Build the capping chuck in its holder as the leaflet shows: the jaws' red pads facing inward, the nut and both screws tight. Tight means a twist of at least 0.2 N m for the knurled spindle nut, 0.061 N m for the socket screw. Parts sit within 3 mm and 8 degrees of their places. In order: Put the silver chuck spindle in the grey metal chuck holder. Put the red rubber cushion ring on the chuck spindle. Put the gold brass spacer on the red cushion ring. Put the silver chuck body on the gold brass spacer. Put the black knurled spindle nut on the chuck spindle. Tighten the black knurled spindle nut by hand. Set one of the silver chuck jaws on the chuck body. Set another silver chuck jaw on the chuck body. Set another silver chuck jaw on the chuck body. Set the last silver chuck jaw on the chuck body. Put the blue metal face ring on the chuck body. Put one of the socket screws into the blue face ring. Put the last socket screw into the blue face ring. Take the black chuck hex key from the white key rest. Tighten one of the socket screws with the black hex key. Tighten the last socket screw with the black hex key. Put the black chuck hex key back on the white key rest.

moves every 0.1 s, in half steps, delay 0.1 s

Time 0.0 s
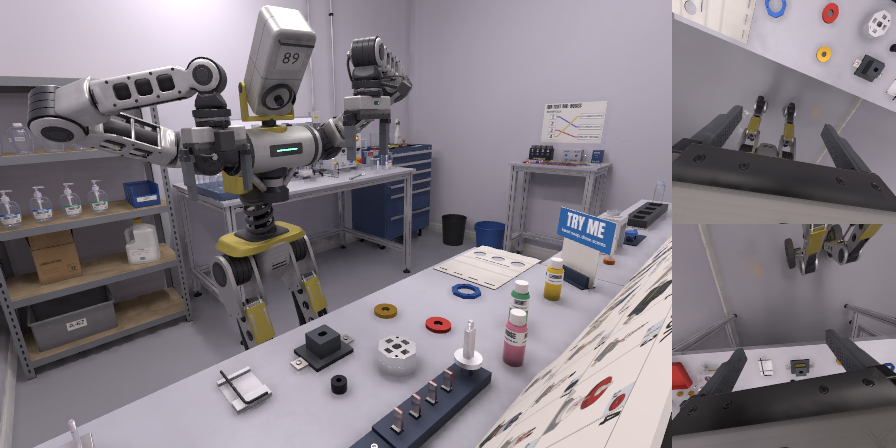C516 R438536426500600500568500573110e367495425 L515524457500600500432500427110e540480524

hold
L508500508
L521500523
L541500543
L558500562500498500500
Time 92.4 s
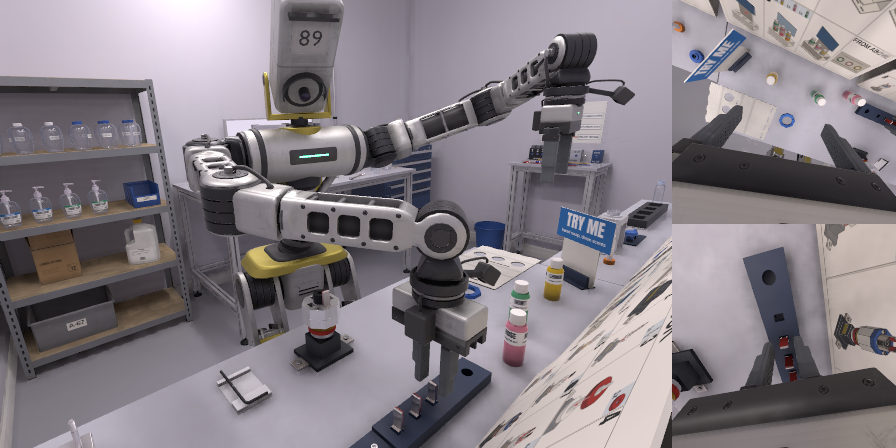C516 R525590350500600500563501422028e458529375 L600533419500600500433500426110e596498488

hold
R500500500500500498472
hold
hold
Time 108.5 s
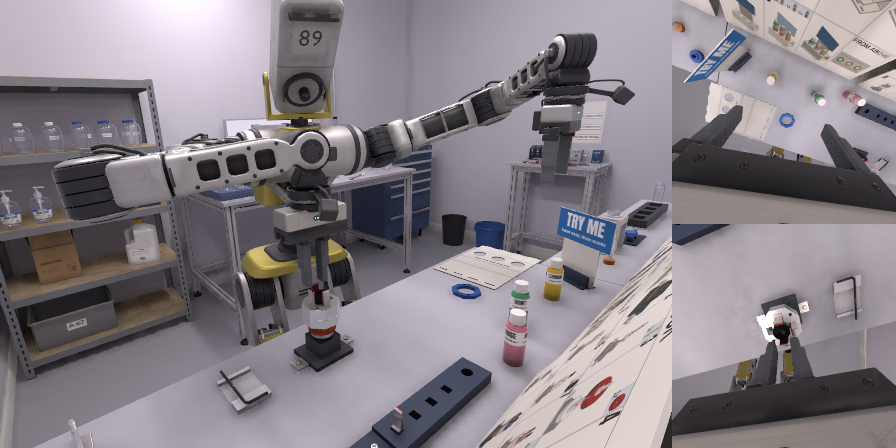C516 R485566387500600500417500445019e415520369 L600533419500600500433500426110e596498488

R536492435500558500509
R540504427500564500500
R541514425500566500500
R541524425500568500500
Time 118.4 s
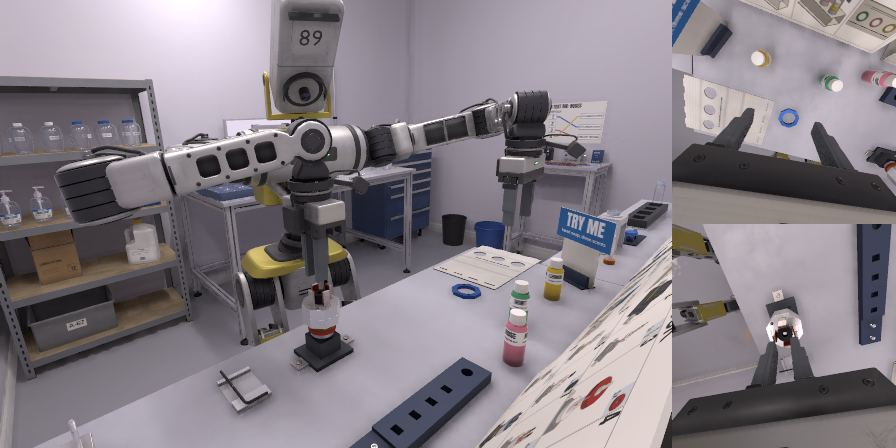C516 R482563382500600500558500419019e409521370 L585560426500600500426500433080e599508497

R412500453 L449584520500508500500e504522506
R412500453 L451584522500510502500e504524504
R412500453 L453584522500510502500e502522496
R412500451 L457578519500508500500
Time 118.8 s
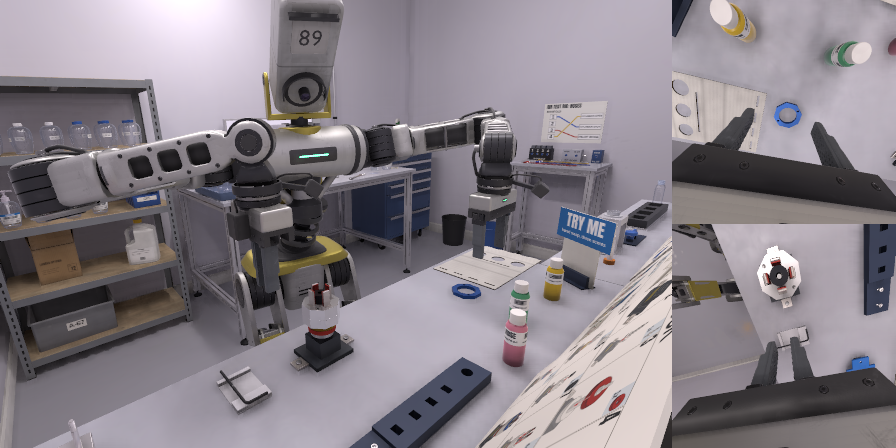C516 R465563374501600500558500419019e394521376 L575576430500600500422500437080e599512498

R412500451 L465570515500506500500
R414500453 L478552509
R415498455 L490534506
R427498462 L498516502500502500500
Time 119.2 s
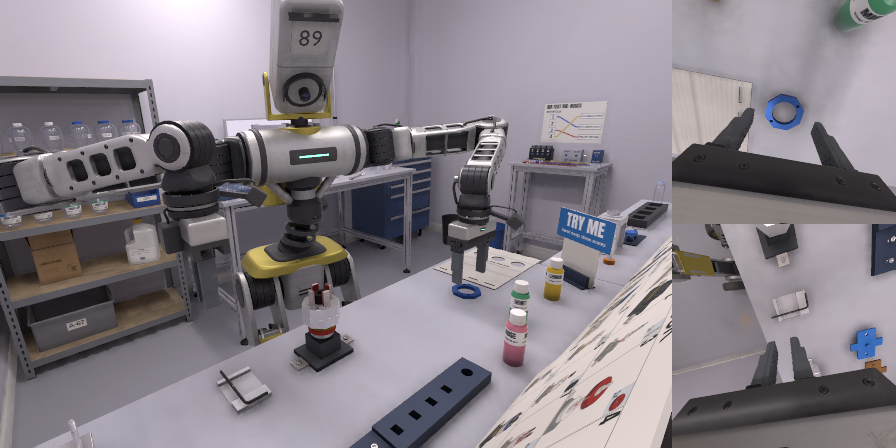C516 R443563362501600500558500419019e376521389 L567592434500600500419500441080e600517495

R445500470 L500506500
R471500481
R488500492
hold
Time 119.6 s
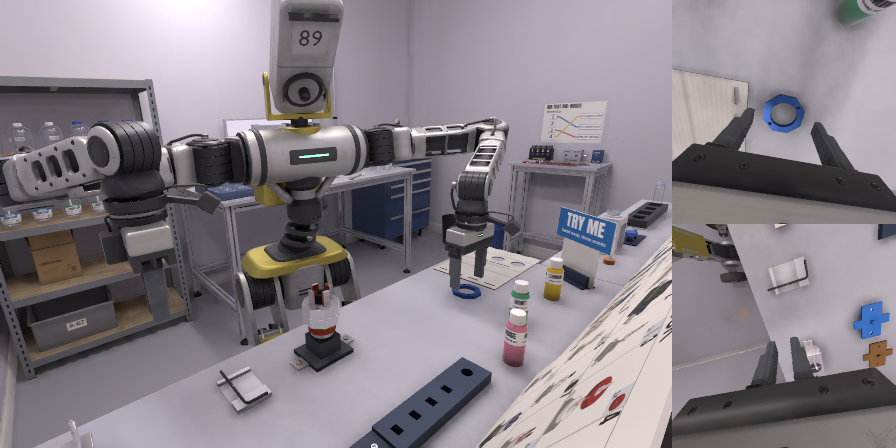C516 R434562357501600500558500419019e372521393 L567593434500600500419500442080e600517495

hold
hold
L500506500
L500514500
L500522500
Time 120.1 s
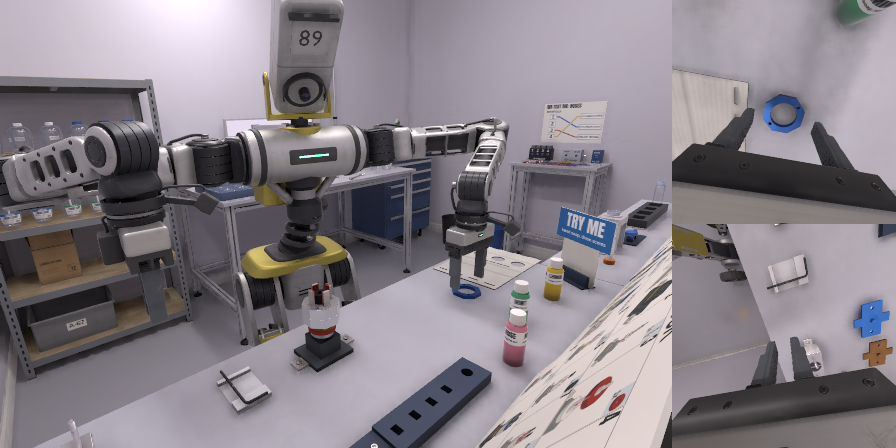C516 R433563356500600500558500419019e372521393 L567594434500600500419500442080e600518494

L500524500
L500522500
L500518502
hold
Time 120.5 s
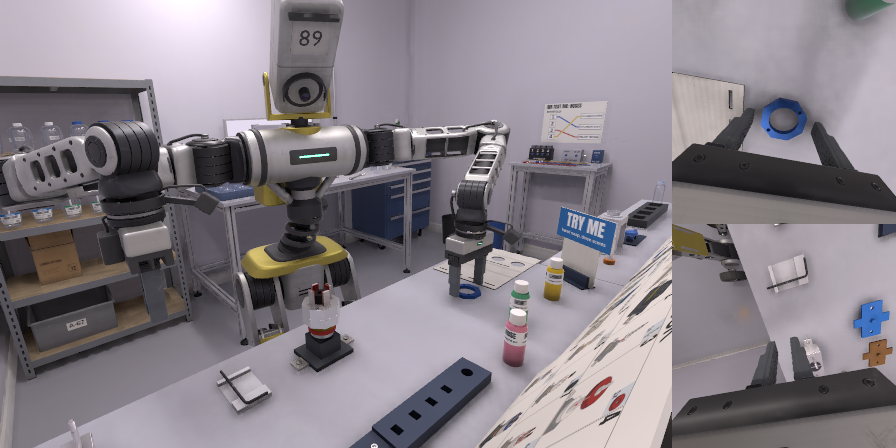C516 R433563356500600500558500419019e372521393 L567598434500600500419500442080e600519493

L500504500
hold
L500500500500500500460
L500500500500500500460
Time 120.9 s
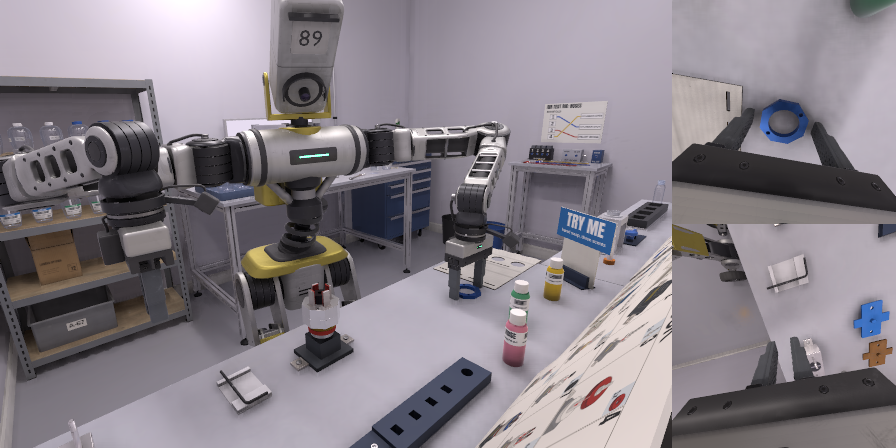C516 R433563356500600500558500419019e372521393 L567600434500600500419500442080e600520493

L500500500500500500460
L500500500500500500490
L500500500500500500490
L500500500500500500490
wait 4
L500490500
L496480496
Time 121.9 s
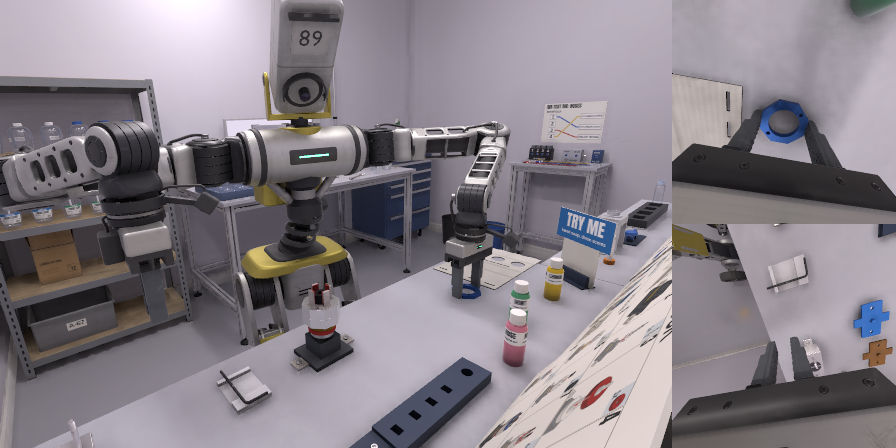C516 R433563356500600500558500419019e372521393 L567600434500600500419500441059e600519493

L479470483
L459462471e496480454
L437458458e492474432
L424456449e487474418
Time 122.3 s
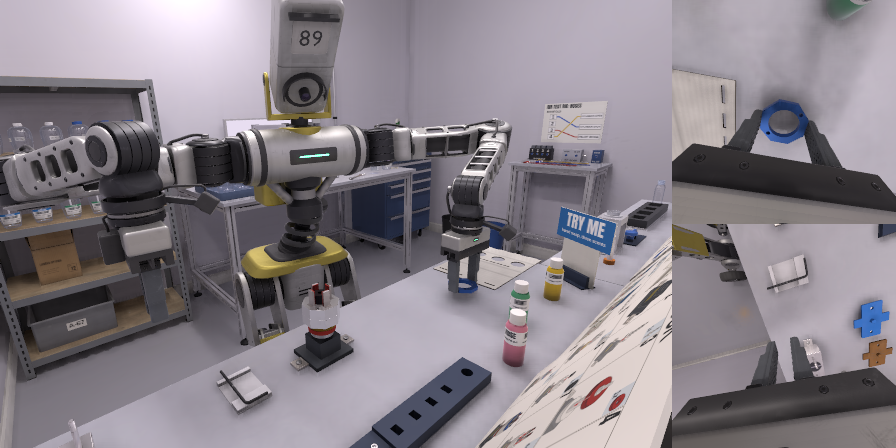C516 R433563356500600500558500419019e372521393 L561592430500600500419500441059e599516485

L420456443e477476407
L420456441e469478407
L418458443e463478411
L418458445e455474414
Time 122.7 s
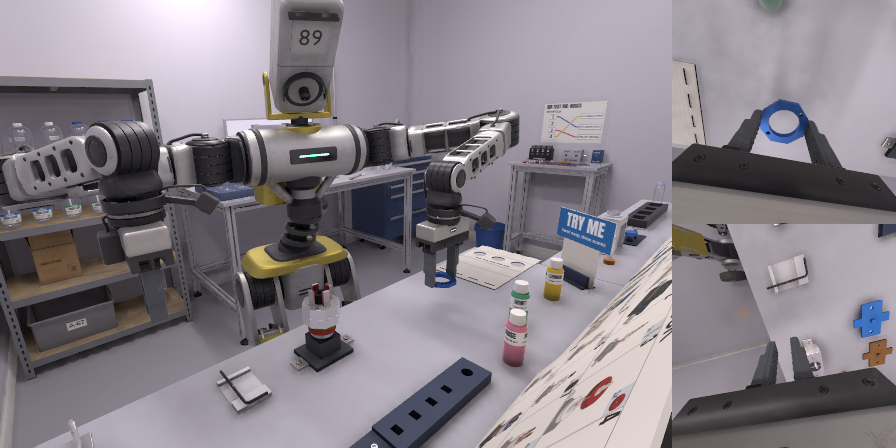C516 R433563356500600500558500419019e372521393 L544583417500600501419501441059e592511464

L420456445e451476420
L420456443e446478426
L418456443e440476430
L418456443e434478434
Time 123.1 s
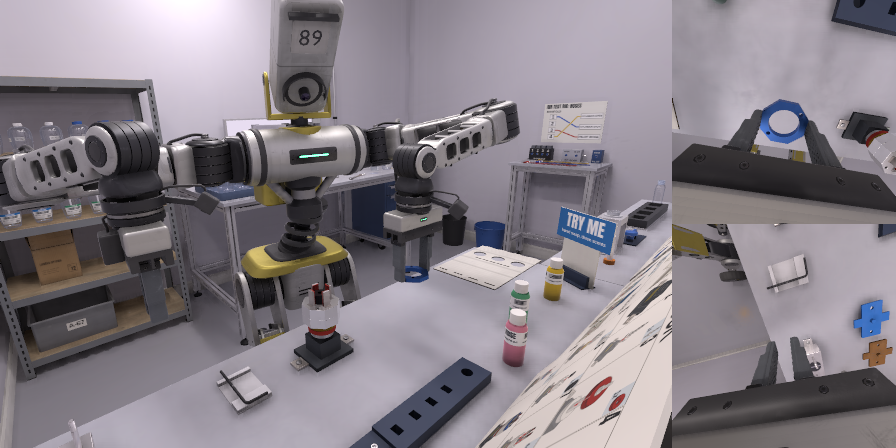C516 R433563356500600500558500419019e372521393 L526573405500600501419500441059e580505447

L420456443e430478440
L420460443
L416470441
L416482441
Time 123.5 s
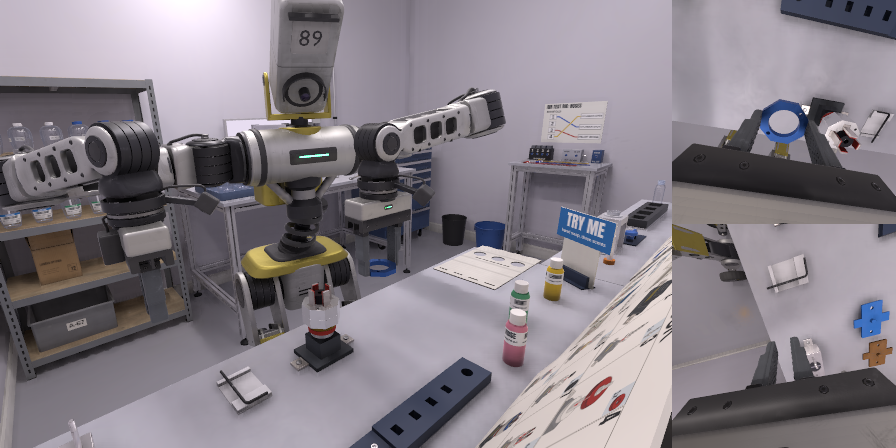C516 R433562356500600500558500419019e372521393 L508564393500600501419501441059e563502434

L420494443
L428504450
L451512466
L475516481
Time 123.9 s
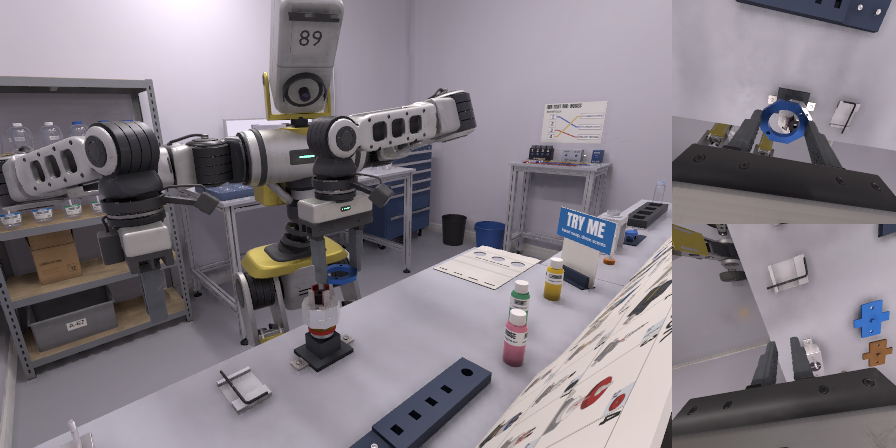C516 R433563356500600500558500419019e372521393 L493563382500600501419501441059e549503427

L492512492
L500506498
hold
hold
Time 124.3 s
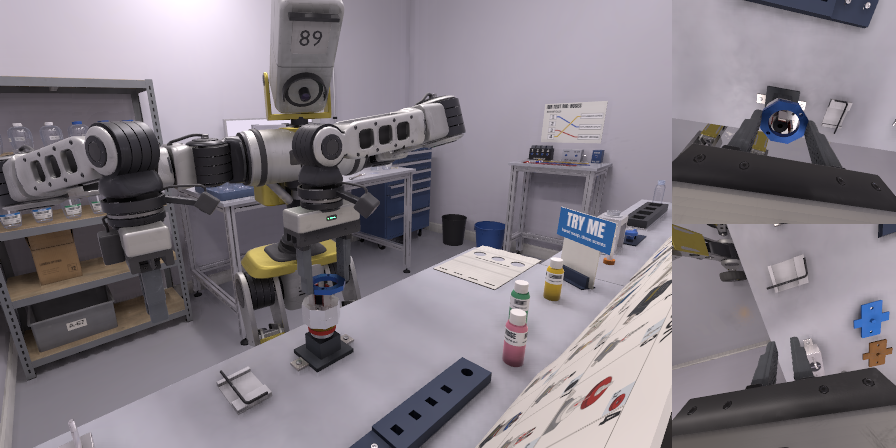C516 R433563356500600500558500419019e372521393 L489566380500600500419500441059e545505425

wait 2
L500500502
L498500506
L494502508
L494502508
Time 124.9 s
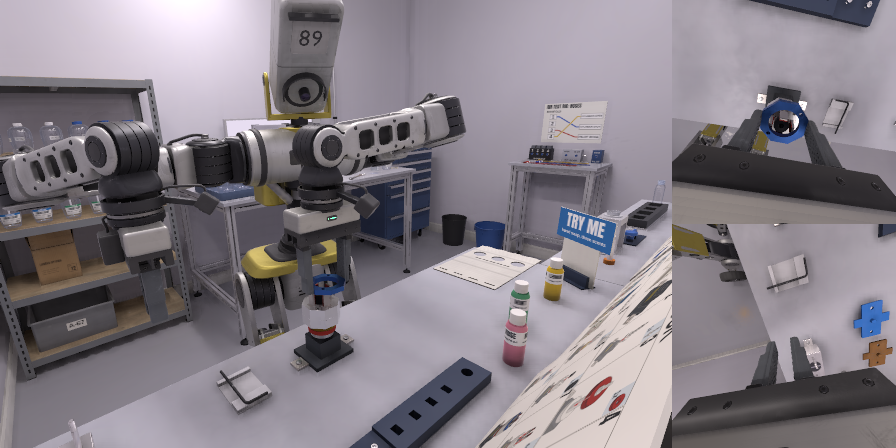C516 R433563356500600500558500419019e372521393 L489566381500600500419500442059e545505426

L494502510
L494500510
L494500510
L494502508
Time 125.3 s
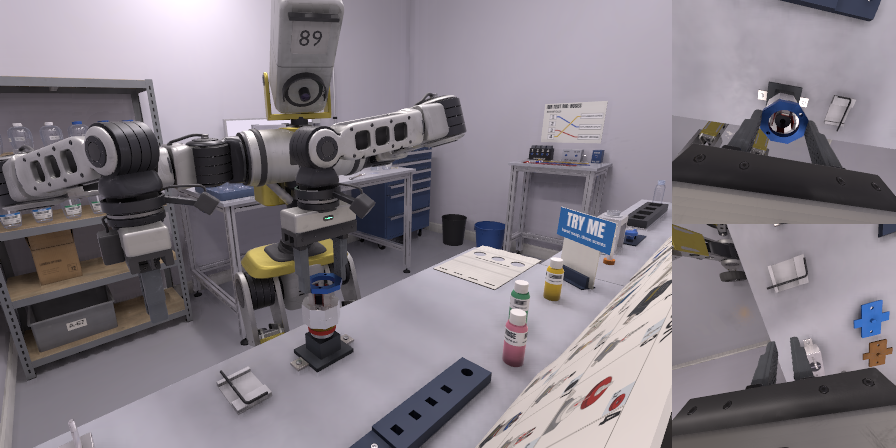C516 R433563356500600500558500419019e372521393 L488566383500600500419500441059e545505426

L496504508
L496506506500502500500
L498508502
L500510500
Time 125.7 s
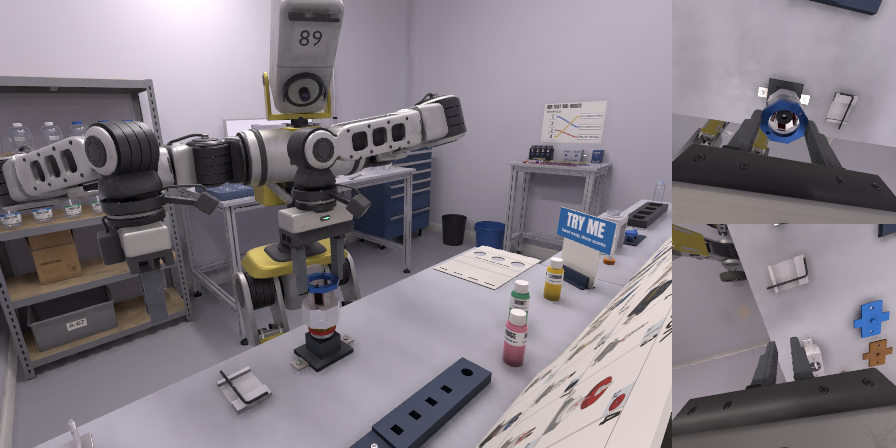C516 R433563356500600500558500419019e372521393 L487567384500600500419500442059e546505426

L500512500
L500512502
L500512500
L500510500
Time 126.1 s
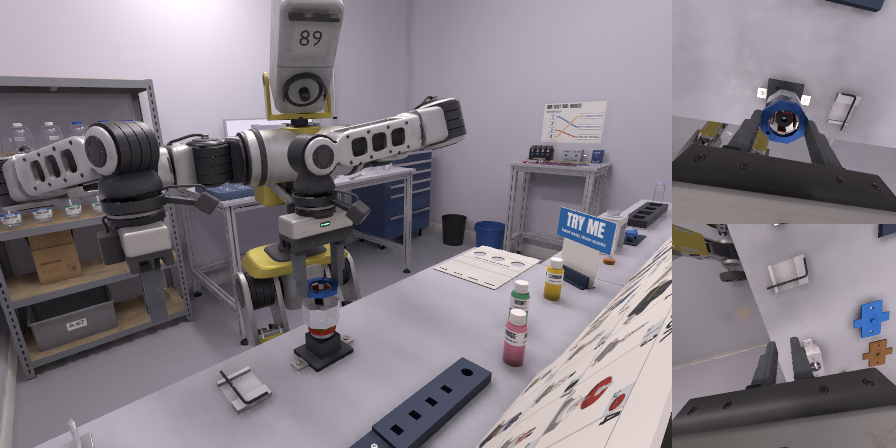C516 R433563356500600500558500419019e372521393 L487569384500600500418500442059e546506425

L500510500
L500512500
L500512500
L500510500
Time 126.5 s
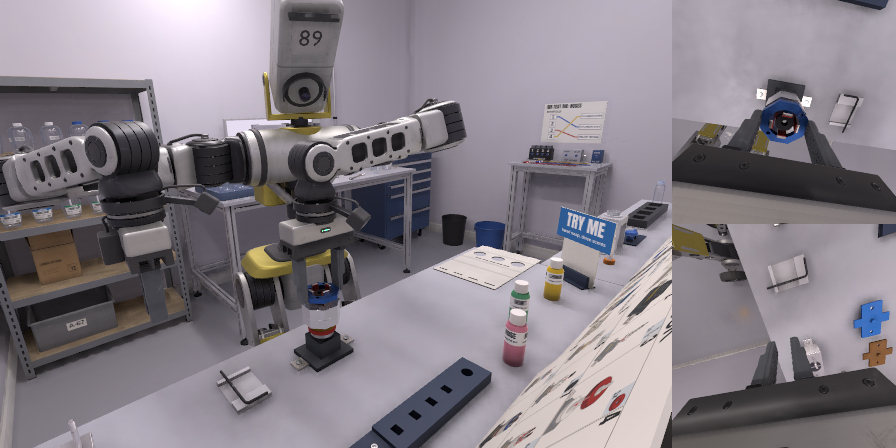C516 R433563356500600500558500419019e372521393 L487572384500600500418500442059e546508425

L500510500
L500510500
L500508500
L500504500
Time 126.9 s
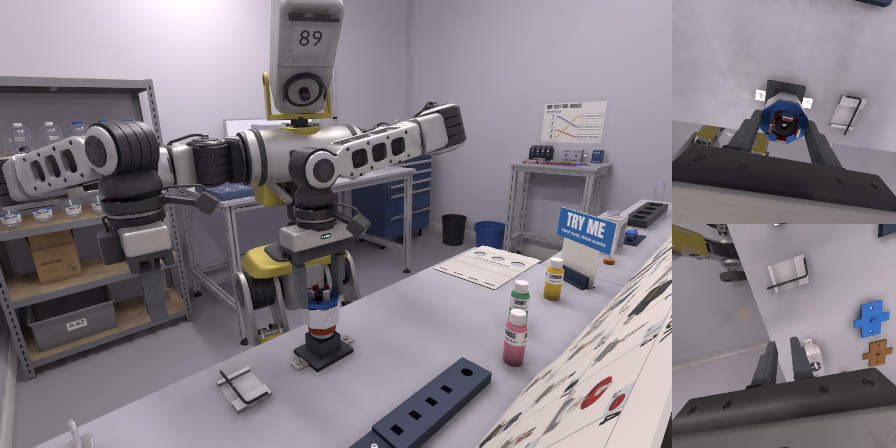C516 R433563356500600500558500419019e372521393 L487574384500600500418500442059e546509425

hold
hold
R518506495500500500505 L500502500500500500513
R539514485
R567524474500498500500 L500494500
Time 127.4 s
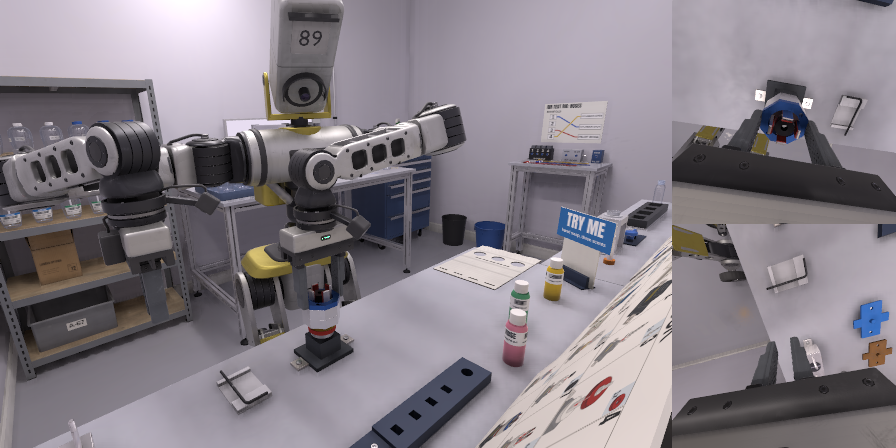C516 R436563356500600500558500419024e375522390 L487575384500600500418500442072e545509425

R589530467 L500480500
R599534465500498500500e580508441 L506458502
R599534465500498500500 L514446506
R601532463498498500500 L533452519
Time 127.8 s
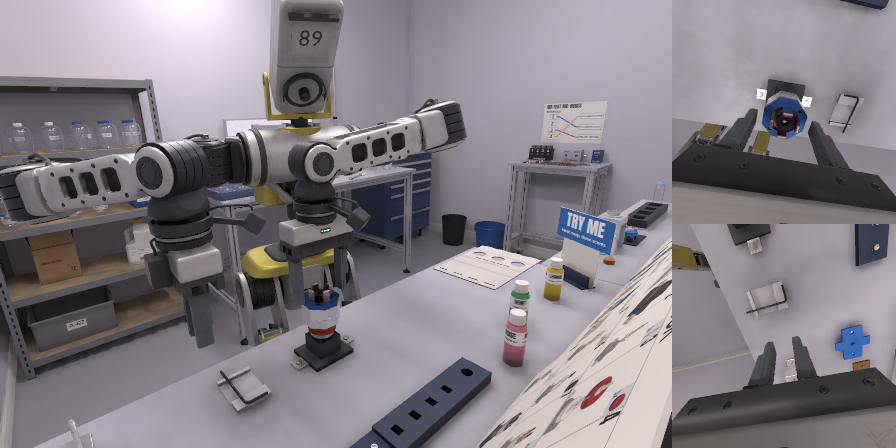C516 R455570349500600501559501419024e392524377 L488568385500600500418500442072e547505426

R601534463498498500500 L557468532
R601534463500496500500 L577484541e575480539
R601534463 L585496545e580486547
R601534463 L586500547e582494553
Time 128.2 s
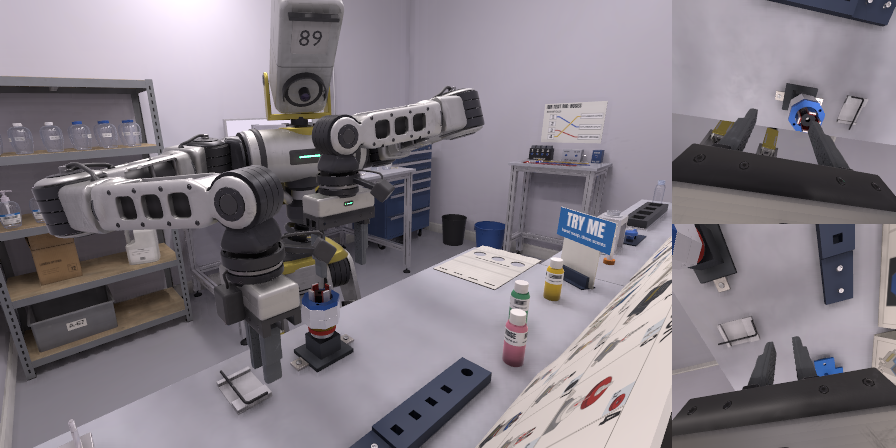C516 R476577341499600501561501421024e414527370 L501562392500600500418500442072e562501434

R599534463498498498500 L588500547e580500559
R591536465 L590500547e576500565
R579536471498498500500 L588502549
R551532480 L586500549
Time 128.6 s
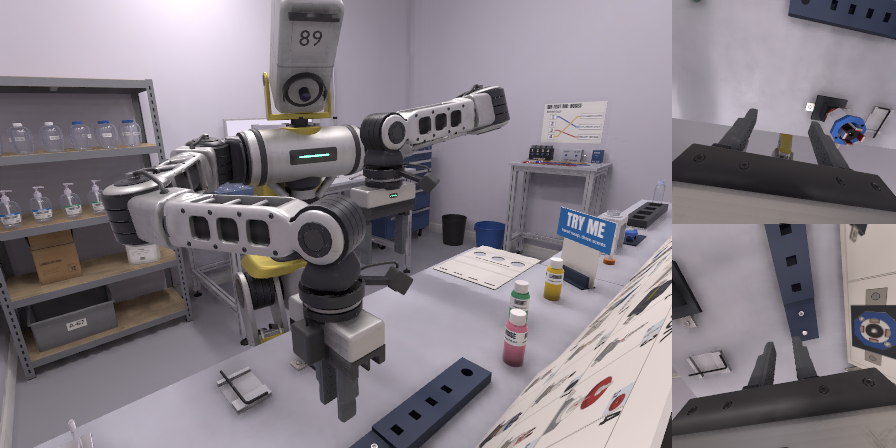C516 R497585333500600501562501421024e437530369 L520562402500600500418500442072e579501448

R522528489 L584500547
R506516494 L571500538
R502506498 L555500530
L531500517
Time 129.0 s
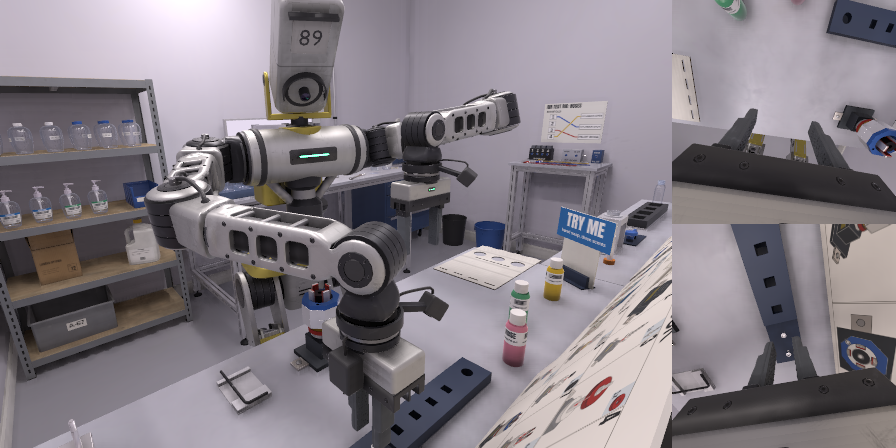C516 R502590331500600500562501422024e442531370 L537563411500600500418500442072e590503463

L512500504
L502500500
hold
hold
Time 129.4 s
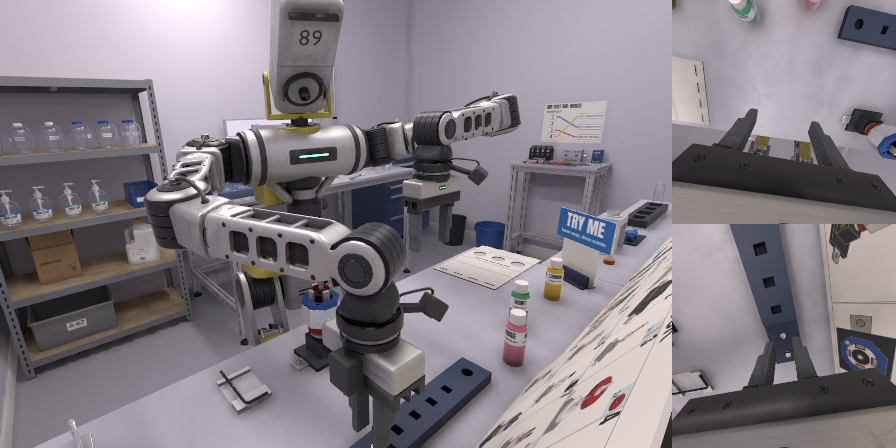C516 R502590331500600500562500422024e442531370 L540563413500600500418500442072e590503464

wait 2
R500506500
R500512500
R500520502
R500524500
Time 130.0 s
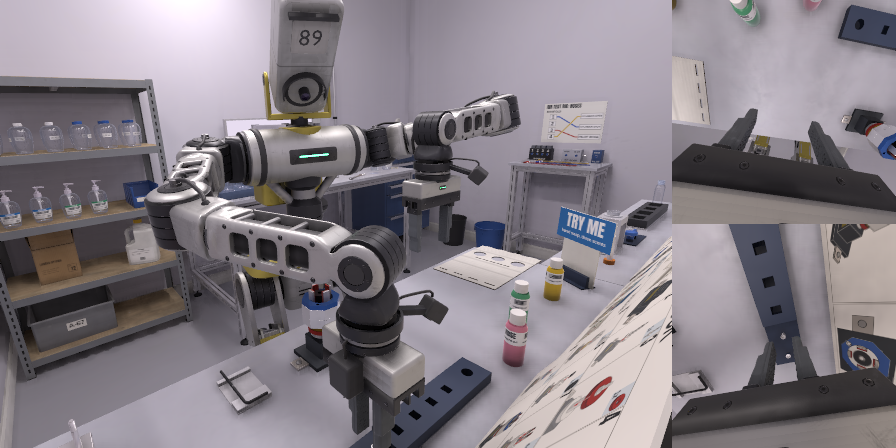C516 R502592331500600500562500422024e442532370 L540562413500600500418500442072e590503464

R500522500
R500516500
R500508500500498500500
R500504500
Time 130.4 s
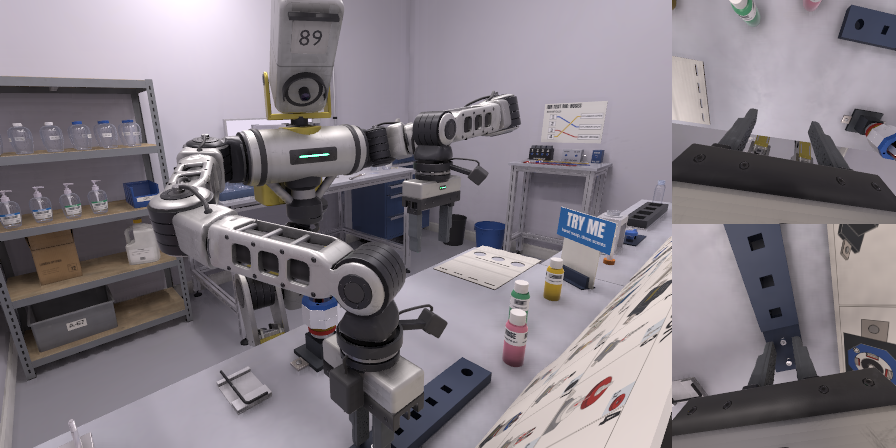C516 R502596331500600500562500422024e442534371 L540562413500600500418500442072e590503464

hold
hold
R502500500500500500476
hold
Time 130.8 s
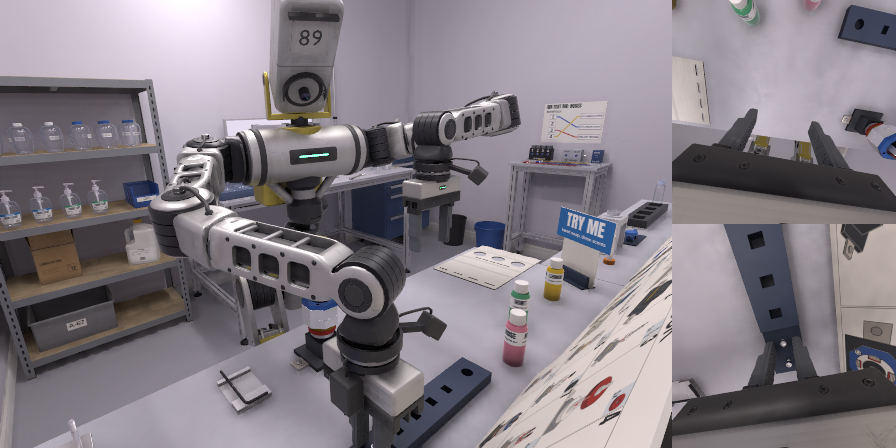C516 R502596331500600500563500422023e442534371 L540563413500600500418500442072e590503464

R500498500
hold
hold
hold
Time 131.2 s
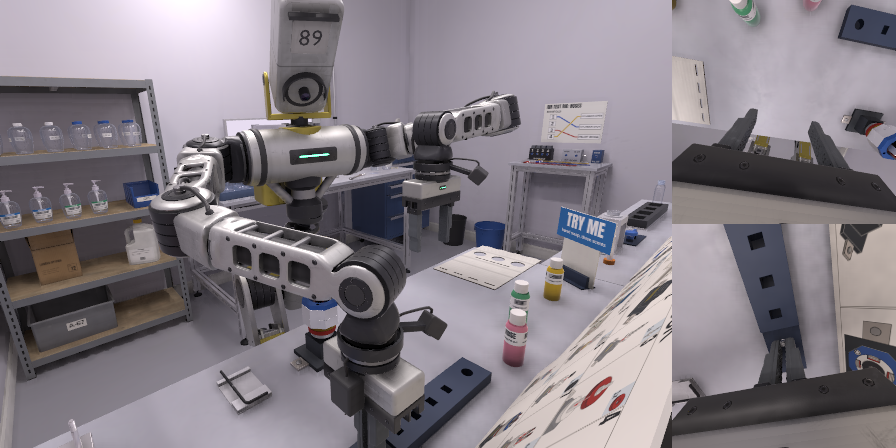C516 R502596331500600500563500422007e442534371 L540563413500600500418500442072e590503464

R500490500
R500478502
R498456508500496500500
R491438520500492500500
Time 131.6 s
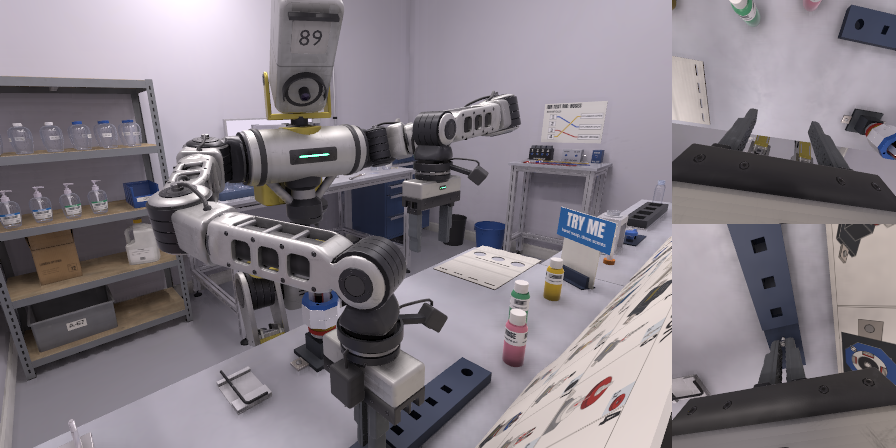C516 R502591332500600500564500423007e441532370 L540563413500600500418500442072e590503464

R485432542500482500500
R476438563500470500500
R471444579500464500500
R469446585502462500500
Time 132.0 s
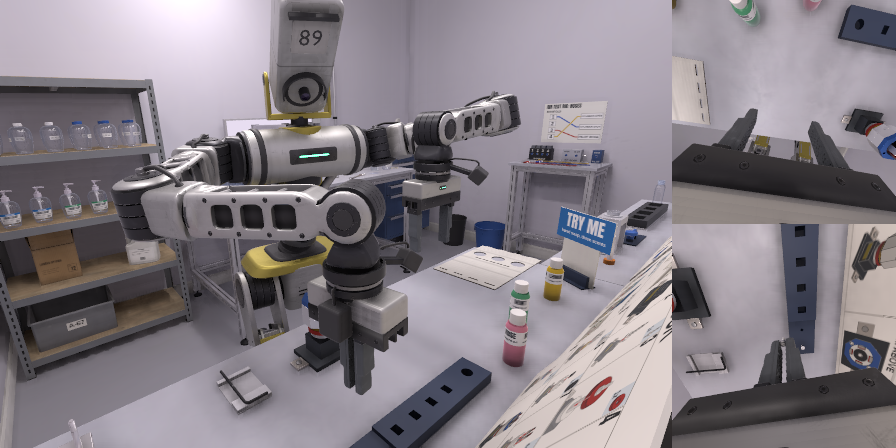C516 R497577344500600499577499437007e429526368 L540563413500600500418500442072e590503464

R469448587502460502500
R469448587502460502500
R469450587502460500500
R469456585502460500500
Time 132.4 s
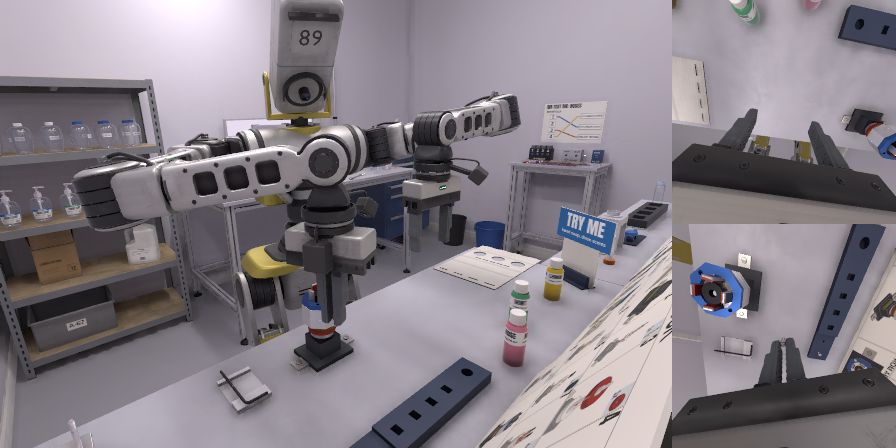C516 R491566363501600499593499462007e419522369 L540563413500600500418500442072e590503464

R471480575502464502500
R478506563502470502500
R487524540502482502500
R493528518502492500500
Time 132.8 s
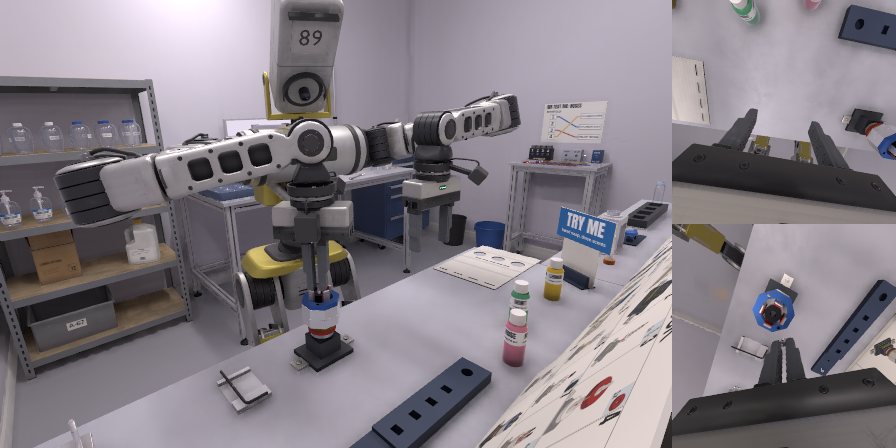C516 R486564376500600499598500482007e415522369 L540563413500600500418500442072e590503464

R498520506
hold
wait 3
R500502498
R500504500
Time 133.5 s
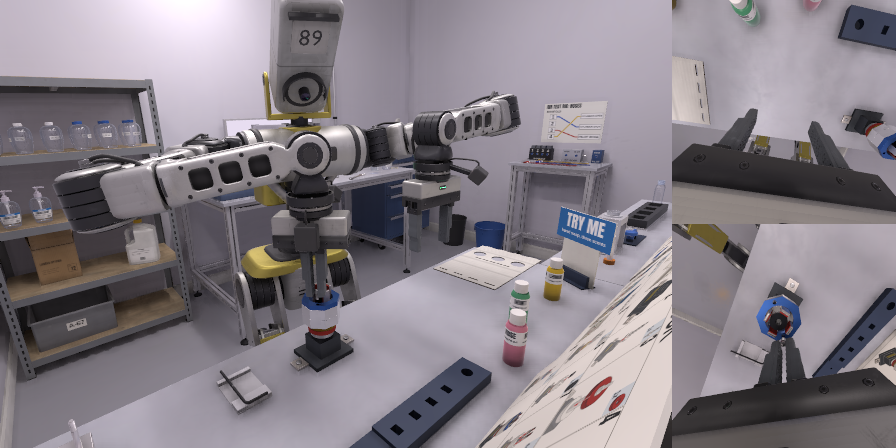C516 R485568377500600500599500484007e414524369 L540562413500600500418500442072e590503464

R500506502
R500508502
R500510500
R500510500
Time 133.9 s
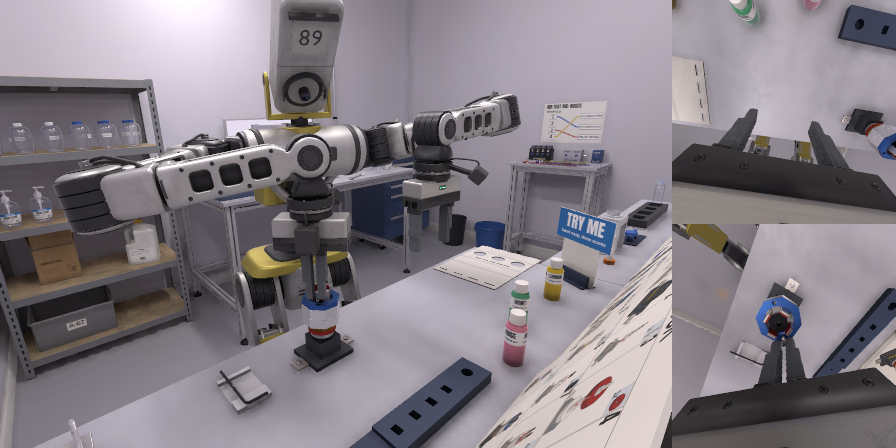C516 R485569377500600500599500484007e414525369 L540562413500600500418500442072e590503464

R500510500
R500512500
R500510500
R500506500
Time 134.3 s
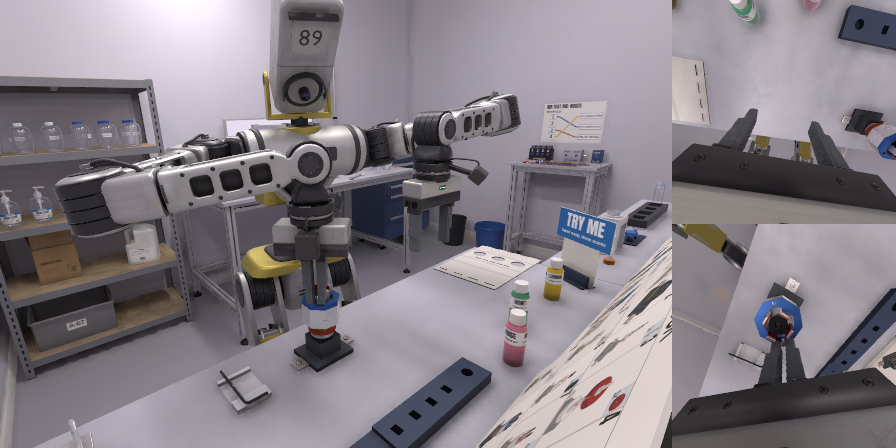C516 R485572377500600500599500484007e414526370 L540563413500600500418500442072e590503464

R500504500
hold
hold
R500502500500500500510
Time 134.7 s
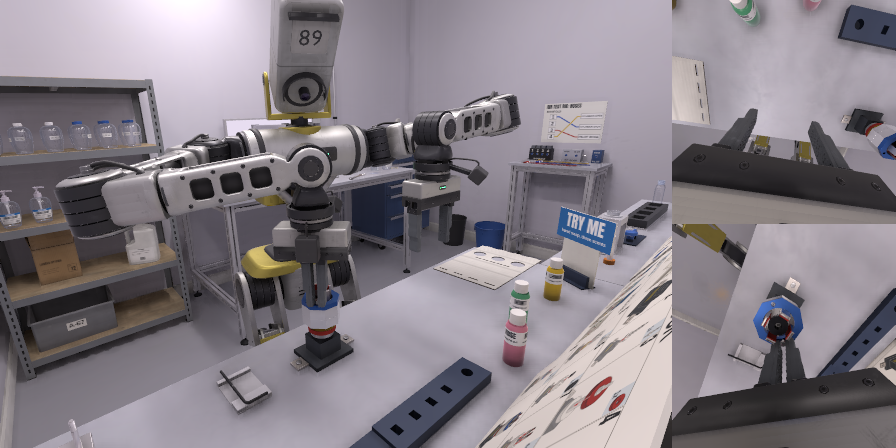C516 R485572377500600500599500484007e414526370 L540562413500600500418500442072e590503464

R500502500500500500508
hold
hold
R500494500
R500484500
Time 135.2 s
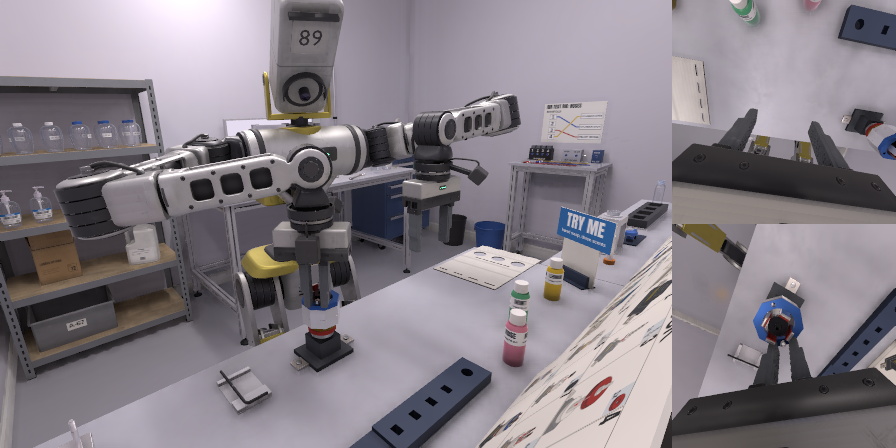C516 R485572377500600500599500484015e414526370 L540563413500600500418500442072e590503464

R502472496500504500500
R502460488500512500500
R505464470500526500500
R510482448500544500500
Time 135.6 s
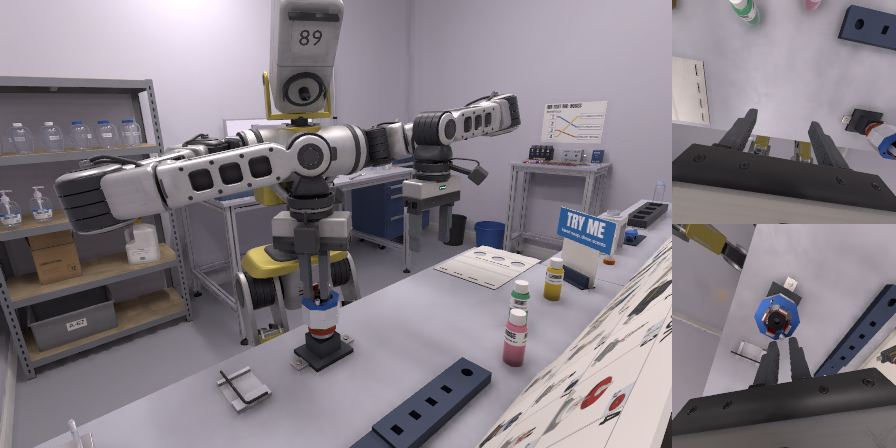C516 R486567376500600500598500480015e415524369 L540563413500600500418500442072e590503464

R514508432500558500509
R515526424500564500500
R515538422498566500500e514508498
R515542422498568500500e520510499
